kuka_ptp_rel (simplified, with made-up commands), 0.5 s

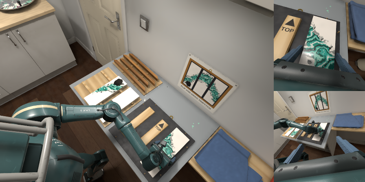R joints -25 53 64 126 -63 85 -25, 323 -359 306, 57 67 -48, 71 -69 -12, 110. L joints 71 -6 -99 68 -147 82 102, 551 -68 29, 63 18 -75, 28 -96 0, 110. Torso joints 366. Base. Camera 318 -192 958, 23 51 -83, 91 -41 -1

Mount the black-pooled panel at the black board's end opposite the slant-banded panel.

L: PTP_REL {A1 3.23, A2 1.26, A3 2.39, A4 3.96, A5 2.24, A6 3.55, A7 -1.17}
